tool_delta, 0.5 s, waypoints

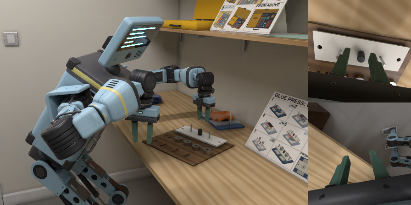R -39 412 948, -1 100 0, -96 -1 28, 40. L 256 509 1444, 1 100 0, 64 0 -77, 38. Base. Camera 613, 0 28 96, 100 0 0

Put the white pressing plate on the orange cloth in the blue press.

R500500500 L469505524500499494499 B500500500
